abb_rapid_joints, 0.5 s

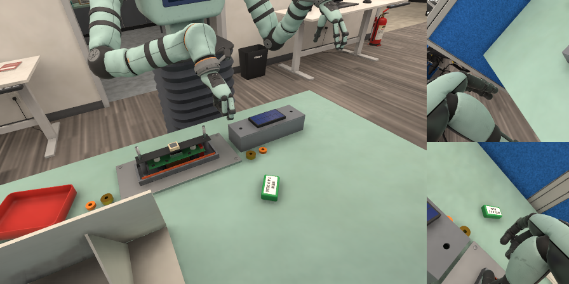R joints 43 27 -46 100 49 -102 90, 502 -81 962, 0 0 -100, 100 0 0, 27, tips 13 13 91, 13 67 92, 5 37 62. L joints 17 17 18 128 74 -139 53, 414 329 1054, 0 0 -100, -100 0 0, 81, tips 13 10 103, 18 -89 104, 3 -90 105. Torso joints 359. Base. Camera 1010 -301 1293, -75 27 -60, 40 91 -9
T_ROB_R: MoveAbsJ [42.5,26.8,-46.1,99.6,49.4,-101.9,89.5], vmax, fine, tool0;
T_ROB_R: g_MoveTo 26.6;
T_ROB_R: Set_thumb [13.0,12.8,91.2];
T_ROB_R: Set_index [13.1,67.2,91.7];
T_ROB_R: Set_middle [5.2,36.8,62.3];
T_ROB_L: MoveAbsJ [16.9,17.1,18.3,127.7,74.3,-139.4,53.5], vmax, fine, tool0;
T_ROB_L: g_MoveTo 80.6;
T_ROB_L: Set_thumb [12.7,10.3,103.3];
T_ROB_L: Set_index [17.8,-89.0,104.3];
T_ROB_L: Set_middle [3.4,-89.5,105.2];
Set_torso [358.7];
Set_base [0.0,0.0,0.0];

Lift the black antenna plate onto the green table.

T_ROB_R: MoveAbsJ [34.8,43.0,-39.1,105.3,53.5,-90.6,77.8], vmax, fine, tool0;
T_ROB_R: g_MoveTo 22.9;
T_ROB_R: Set_thumb [13.0,12.9,90.2];
T_ROB_R: Set_index [13.4,64.3,91.8];
T_ROB_R: Set_middle [5.2,35.8,62.3];
T_ROB_L: MoveAbsJ [17.0,17.1,18.2,127.7,74.4,-139.5,53.6], vmax, fine, tool0;
Set_base [0.0,0.2,0.0];
